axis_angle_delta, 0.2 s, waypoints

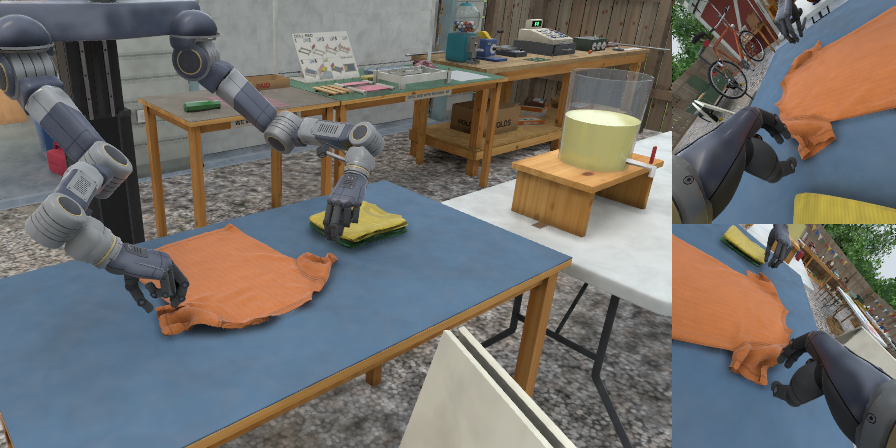R 616 -204 74, 5 14 -99, 37 92 15, 29, tips 15 26 124, 23 70 125, 6 70 125, -10 40 66, -21 39 59. L 599 249 73, 6 -13 -99, -43 89 -15, 30, tips 15 -25 124, 24 -70 125, 7 -70 125, -10 -40 66, -21 -39 59. Base. Camera 1480 -600 639, -66 63 -41, 68 73 3

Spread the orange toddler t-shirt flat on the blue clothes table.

right position: 0.2 0.7 -2.6; rotation: 0.21 -0.18 0.96 5.2; gripper: 3.0; thumb: 0.0 -0.3 0.1; index: 0.0 0.1 0.0; middle: 0.0 0.1 0.1; ring: 0.0 0.0 0.1; little: 0.0 0.0 0.1
left position: 0.0 -0.7 -2.6; rotation: -0.37 -0.19 -0.91 3.8; gripper: 2.9; thumb: 0.0 0.2 0.1; index: 0.0 0.0 0.1; middle: 0.0 0.0 0.1; ring: 0.0 -0.1 0.0; little: 0.0 0.0 0.1
base: 0.0 0.0 0.0
